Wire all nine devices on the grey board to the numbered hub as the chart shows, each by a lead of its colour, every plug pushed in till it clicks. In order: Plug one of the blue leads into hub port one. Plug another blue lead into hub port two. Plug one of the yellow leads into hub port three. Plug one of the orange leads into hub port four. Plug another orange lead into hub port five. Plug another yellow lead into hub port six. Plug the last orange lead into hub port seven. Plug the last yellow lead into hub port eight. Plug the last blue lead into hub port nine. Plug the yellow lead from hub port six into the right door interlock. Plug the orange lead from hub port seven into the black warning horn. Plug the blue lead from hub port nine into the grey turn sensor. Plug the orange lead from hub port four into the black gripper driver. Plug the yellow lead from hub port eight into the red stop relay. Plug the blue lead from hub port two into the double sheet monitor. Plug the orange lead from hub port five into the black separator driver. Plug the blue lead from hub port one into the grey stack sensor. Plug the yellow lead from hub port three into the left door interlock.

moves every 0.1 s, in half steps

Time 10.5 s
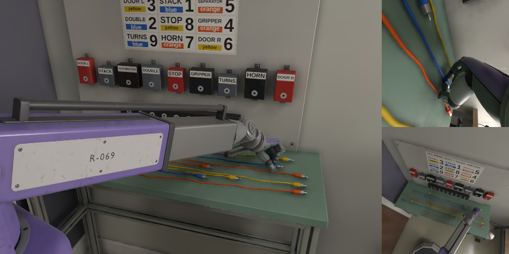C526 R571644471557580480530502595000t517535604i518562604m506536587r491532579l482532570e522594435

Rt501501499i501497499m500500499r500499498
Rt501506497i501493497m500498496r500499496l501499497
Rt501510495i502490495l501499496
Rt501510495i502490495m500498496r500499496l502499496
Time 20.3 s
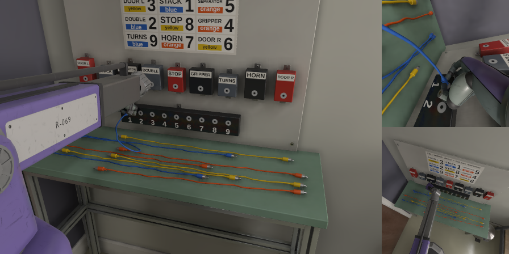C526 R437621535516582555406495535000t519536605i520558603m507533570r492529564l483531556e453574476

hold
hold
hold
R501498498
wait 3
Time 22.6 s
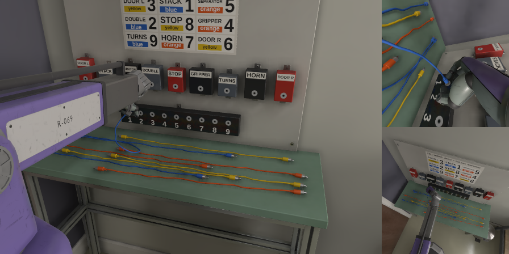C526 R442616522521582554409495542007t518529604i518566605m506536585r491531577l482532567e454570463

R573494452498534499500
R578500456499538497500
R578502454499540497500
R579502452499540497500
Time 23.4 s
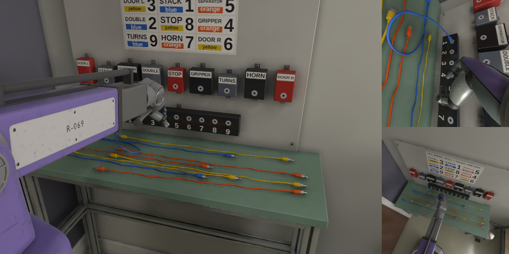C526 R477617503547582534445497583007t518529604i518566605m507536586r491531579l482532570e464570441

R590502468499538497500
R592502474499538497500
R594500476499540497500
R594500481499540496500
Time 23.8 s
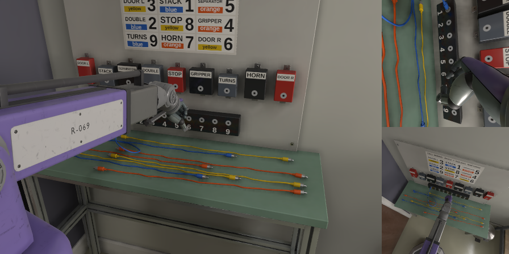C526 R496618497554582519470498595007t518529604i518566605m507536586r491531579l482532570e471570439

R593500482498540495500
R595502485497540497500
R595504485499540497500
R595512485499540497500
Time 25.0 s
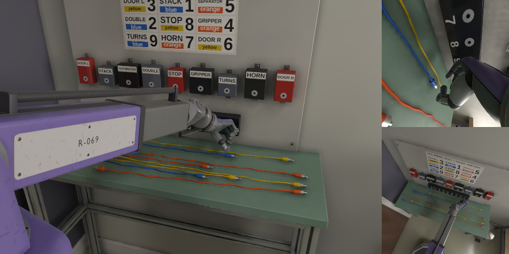C526 R535635490558580482529500596007t518529604i518566605m507536586r491531579l482532570e490586449

R501502498
hold
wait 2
R499512496
R498526493
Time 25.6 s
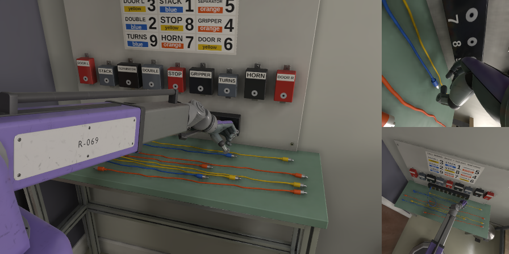C526 R535637490558580482529500596007t518529604i518566605m507536586r491531579l482532570e490587449

R500534494
R500532494
R499528496
R499522497
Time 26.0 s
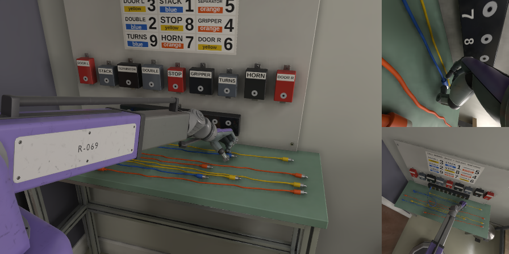C526 R535644489558580482529500596007t518529604i518566605m507536586r491531579l482532570e490593449

R501510498
R501504498
Ri500500501
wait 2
Rt500503500i500498500
Rt500505500i501496500
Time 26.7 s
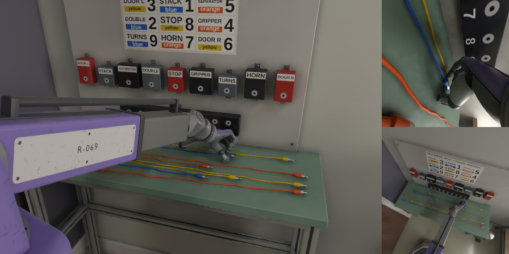C526 R535644489558580483529500596005t517531604i518566604m507536586r491531579l482532570e490594449

hold
hold
Ri501496500
Rt500501500i501496500
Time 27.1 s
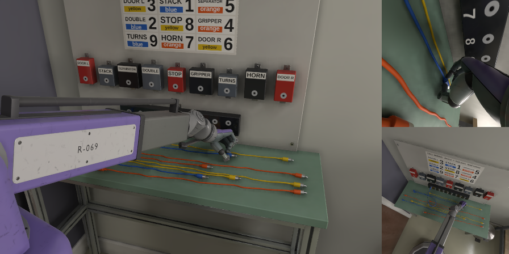C526 R535644489558580483529499596001t518534604i518565605m507536586r491531579l482532570e490594449

Rt500502500
Rt500502500i501495499
Rt500502500
Rt500502500
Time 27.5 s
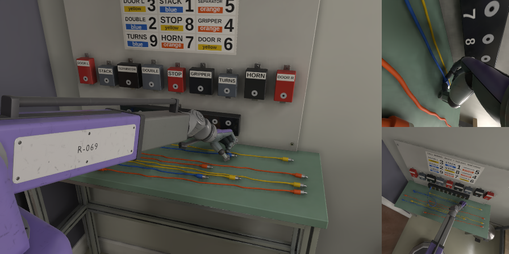C526 R535644489558580483529499596000t517536604i518563605m507536586r491531579l482532570e490594449

Rt500499500i500499500
Rt501501498i501496498m500500499r500500498l501500499
Rt501505496i502492496m500498496r500499496l501499497
Rt501509495i502489495l502499496
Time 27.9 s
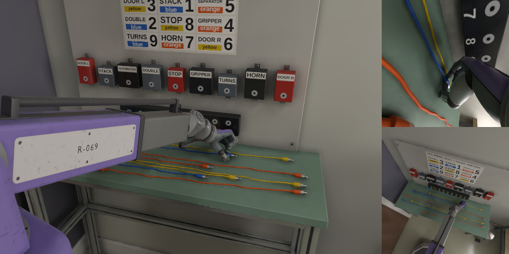C526 R535644489558580483529500596000t518537603i519561603m507535584r491531577l482532568e490594449

Rt501508496m500498496r500499496l502499496
R499502496500500500500t501509496m500498496r500499496l502499496
Rm500499496r500499496l501499496
Rt501509495m500499496r500499496l501499496
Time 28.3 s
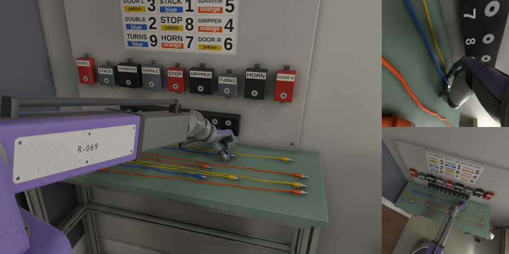C526 R534644489558580483529499596000t518538603i519561603m507533579r492529572l484530562e490594449

Rm500499496r500499496l501500497
Ri502491496m500499496r500499496l500500497
R501500496m500499496r500499496
R499480497m500499496r500499496l500500498
R495456496500498500500m500500496r500500496
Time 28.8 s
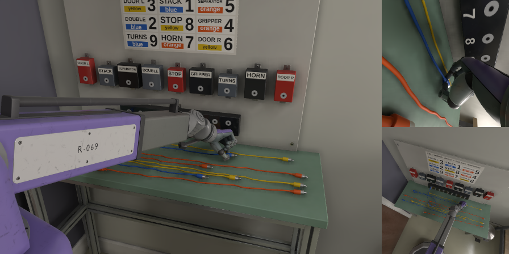C526 R534643489558580483529500596000t518537603i519561604m507532574r492528568l483530559e490593448

R485424495500486500500t501507496i500493497r500500496l500501499
R476404491499472502500t501504497i500496498m500501498l500501499
R468394489501466503500t501504498i500496499m500500498r500500497
R462390488501462503500t501505497i501495498
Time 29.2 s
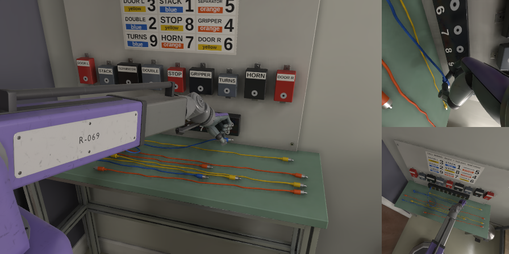C526 R530626488559580492513500599000t518537603i519561604m507532570r492528565l483531557e489577442

R455394488501462503500t501507496i501494497r500501498
R448396490502462501500t501508496i501493496
R436406494501462503500t501509495i501492496
R423418500501462503500i502491495
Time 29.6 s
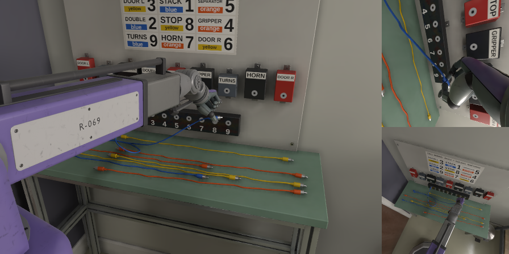C526 R519605487558581508487499599000t518537603i519560604m507532570r492529564l483531556e485560433

R409434506501462503500t501510494
R399448510501462503500t502511494i502491495
R395466515501462503500
R391478519501462503500
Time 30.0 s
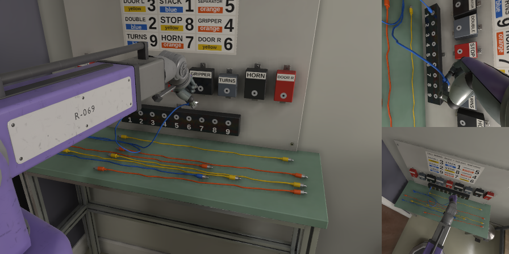C526 R499594490554581524461499592000t518537603i519560604m507532570r492529564l483531556e476551431

R391490520501462504500
R390498522501462504500
R391504525501462504500
R391510527501462503500
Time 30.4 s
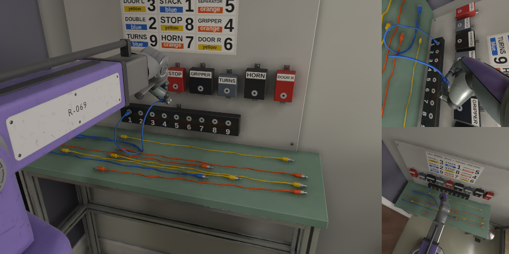C526 R476593495544582537438498579000t518537604i519560604m507532570r492529564l483531556e466550433

R395520533501462503500
R400532536501460504500
R415550542501460504500
R431566550501462504500
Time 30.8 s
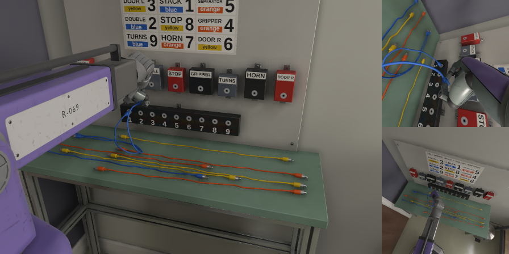C526 R456600503532582548420497559000t518537604i519560604m507532570r492529564l483531556e458555441

R451576561501462504500
R468578567501464503500
R484566569501470503500
R492552563501480503500
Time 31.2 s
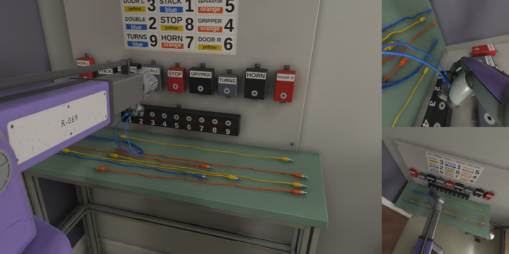C526 R448615517519582554408496538000t518537604i519560604m507532570r492529564l483531556e460569458

R499536551499490502500
R501522534
R500508517t501509495i501492497
R501500504t501506497i500496499r500500498
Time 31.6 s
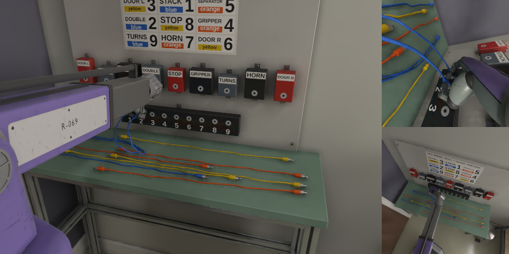C526 R447620525516582555406495534000t518537604i519560604m507532570r492529564l483531556e461574467

R501498498502500501500t501505497i500497499
Ri500496498
hold
hold
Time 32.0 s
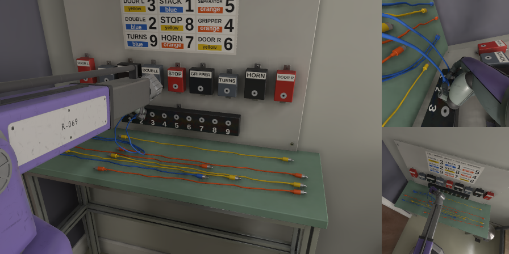C526 R447621525515582555406495534000t518537604i518561605m507532570r492529564l483531556e461574467

R503498503t501507496i501494496m500501501r499500499
R506498506t501508496i501493496
R507498509
R505498510
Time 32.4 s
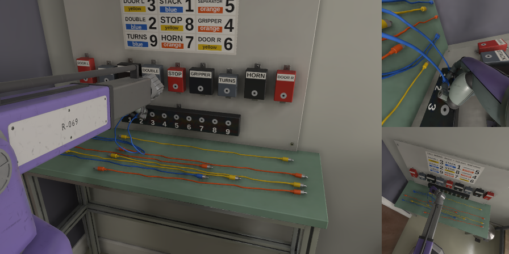C526 R448621527515582555406495534000t518537604i519560604m507533570r492529564l483531556e462574468

R505498510
R503498510
R502496505t500509495i501493497m500500499
Rt500511494i501492496
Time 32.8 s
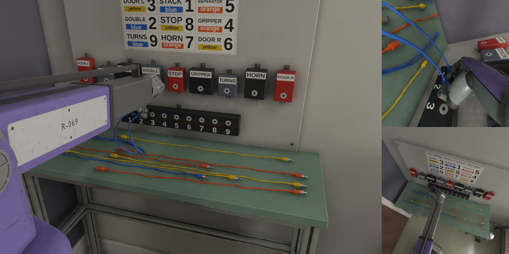C526 R448621529515582555406495534000t519537604i519560604m507533570r492529564l483531556e463574470

Rt500512493i502490495
Rt500514492i502489494
Rt501515491i503487493
R502498501t501517489i503486492
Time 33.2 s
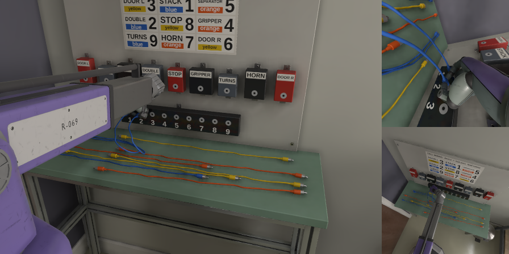C526 R449621529515582555406495534000t519537604i519560604m507533570r492529564l483531556e463574470

hold
Ri503487492
hold
R501498503t501520486i503484490
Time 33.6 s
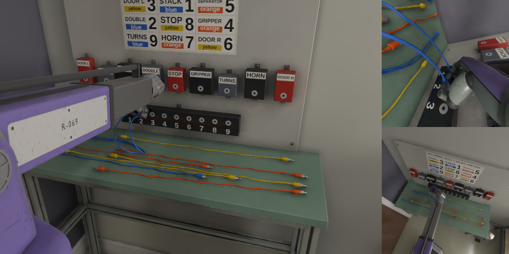C526 R449621529515582555406495534000t519537604i519559603m507533570r492529564l483531556e463574470

R504498506t502521485i504484489
R505498510t501521485
R506500513
R508500513
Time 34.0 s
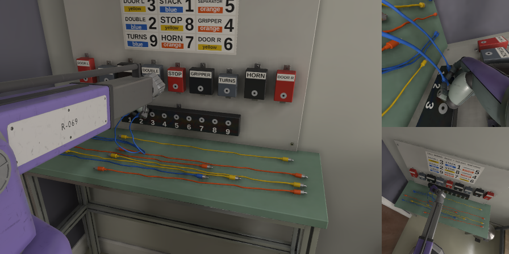C526 R449621530515582555406495534000t520537604i519558603m507533570r492529564l483531556e463575472

R509500516
R509498516
hold
Rt500520486i504483489
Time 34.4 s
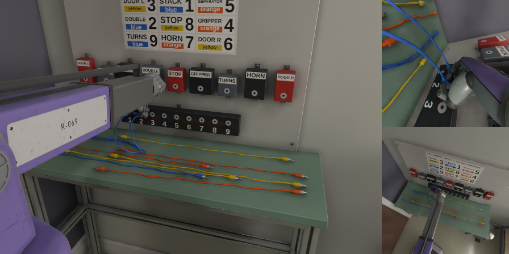C526 R449621531515582555406495534000t521537604i519558602m507533570r492529564l483531556e463575473

hold
hold
R503500499500500500500
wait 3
R501498498
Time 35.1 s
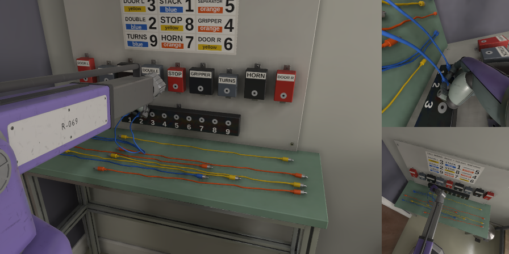C526 R449621531515582555406495534000t520537604i519558603m507533570r492529564l483531556e463574472

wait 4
R501498498
hold
hold
hold
Rt500513492i502489494
Rt500502499i500498499r500500499
Rt500499500i500501500r500500499
Rr499500500
Rt500499500i500501500r499500500
Rt500499500r500500499
Rt499496500i499504501r500500499
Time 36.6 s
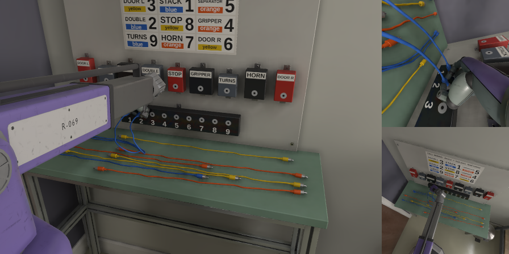C526 R449621531515582555406495534000t520534605i519561603m507533570r492529564l483531556e463574472

Rt499493501i499506502m500502505r500500504l500500502
Rt498494501i499506502m500501510r500499506l500500508
Rt499498499i500502501m500500510r500502509l500499508
R503492492t499501498m499502509r500502507l500501509
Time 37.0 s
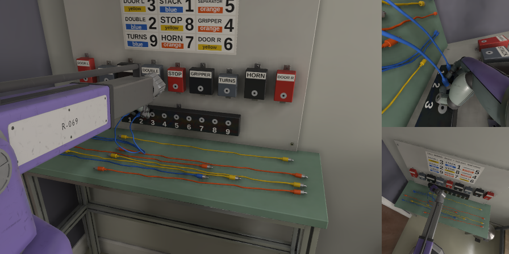C526 R449621531515582555406495534007t518528606i518567605m507533578r492528571l482530562e463574472

R504486478i500499500r500501504l500501504
R513480458500502500500m500503505r499501503l500501503
R530476434500504500500m500501503r499501503l500501502
R550478425500512500500l500501502
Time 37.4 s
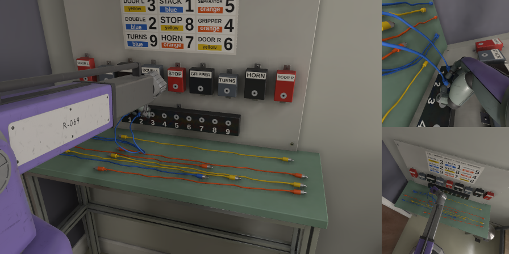C526 R452618523516582555407495535006t518530604i518566605m507536585r491531576l482531567e465572464

R575486433500524500500m500500502l500501502
R594494446499532497500l500501502
R602500452499536497500
R601500449499538497500l500500502
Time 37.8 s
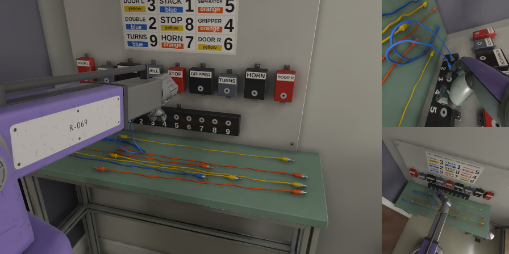C526 R470616511527582550415495553006t518530604i518566605m507536586r491531578l482532569e473570450

R600502447499538497500
R602502447499538497500
R600502451499536497500
R602502454499536497500
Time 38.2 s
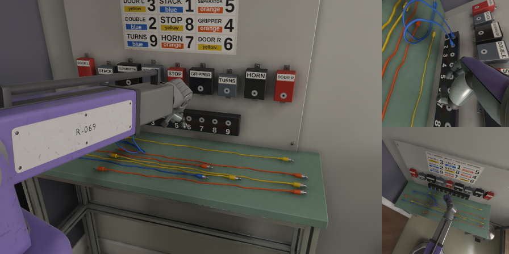C526 R491617500540582541432496573006t518530604i518566605m507536586r491531578l482532570e482570439

R605502457499536497500
R608502460499538497500
R608500464499538497500
R609500469499538497500
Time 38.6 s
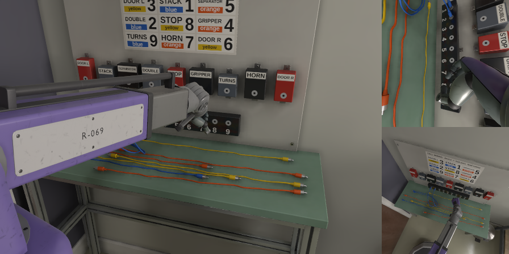C526 R513618492549582529453497588006t518530604i518566605m507536586r491531578l482532570e492571433

R610500471499536496500
R609500473499536496500
R611498476499538497500
R612498478497538497500
